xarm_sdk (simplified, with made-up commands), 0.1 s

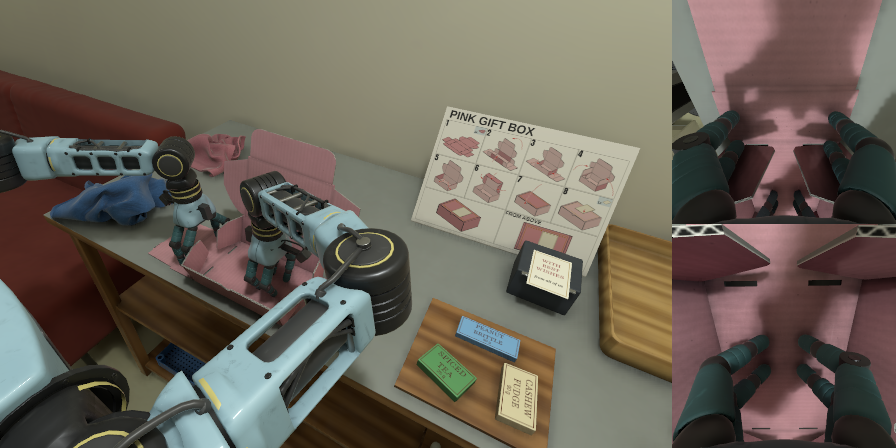R 486 -41 18, 0 0 -100, -100 0 0, 29, tips 19 -23 132, 19 23 131, -19 22 131, -19 -23 131. L 484 140 24, 0 -15 -99, 100 -2 0, 92, tips 18 54 131, 19 -54 131, -19 -54 131, -19 54 131. Base. Camera 63 -389 614, 70 34 -63, 48 -88 5
right.set_servo_cartesian([486.1, -40.7, 17.9, -179.8, -0.2, -89.9])
right.set_gripper_position(222)
right.move_thumb(18.7, -22.8, 131.5)
right.move_index(18.6, 22.6, 131.4)
right.move_middle(-18.6, 22.3, 131.2)
right.move_ring(-18.6, -23.1, 131.2)
left.set_servo_cartesian([484.3, 139.5, 24.1, 179.8, 8.9, 89.1])
left.set_gripper_position(701)
left.move_thumb(18.5, 54.0, 130.9)
left.move_index(18.6, -54.4, 131.0)
left.move_middle(-18.6, -54.1, 130.9)
left.move_ring(-18.6, 54.1, 131.3)
base.move(0.0, 0.0, 0.0)

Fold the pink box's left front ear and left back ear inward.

right.set_servo_cartesian([485.3, -40.7, 8.9, -180.0, 0.0, -89.9])
right.set_gripper_position(246)
right.move_thumb(18.6, -23.0, 131.5)
right.move_index(18.6, 24.7, 132.8)
right.move_middle(-18.6, 27.2, 132.3)
right.move_ring(-18.6, -24.2, 131.7)
left.set_servo_cartesian([485.1, 106.2, 23.5, 180.0, 8.9, 90.3])
left.set_gripper_position(703)
left.move_thumb(18.5, 54.8, 131.1)
left.move_index(18.6, -54.5, 131.0)
left.move_middle(-18.6, -54.1, 130.5)
left.move_ring(-18.6, 54.0, 130.8)
